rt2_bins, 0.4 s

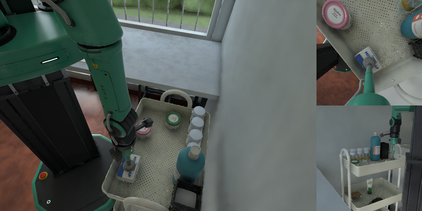R 328 207 748, 1 0 -100, 96 29 1, 0. Camera 596 127 1388, -54 38 -75, 52 85 5

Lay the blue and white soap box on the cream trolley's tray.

0 128 128 145 128 128 128 255
